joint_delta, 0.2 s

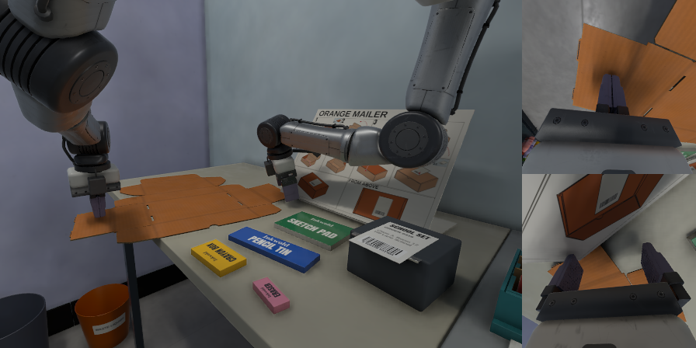R joints 1 -8 -5 93 -24 -99 129, 400 -202 42, -3 -29 -96, -81 57 -15, 94. L joints 42 17 -49 46 41 -67 14, 611 234 28, 10 -1 -99, -11 -99 0, 0. Torso joints 499. Base. Camera -85 368 260, 70 -67 -23, -69 -72 1

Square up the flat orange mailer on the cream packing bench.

R500500501499501500499500 L500500500500500500500505
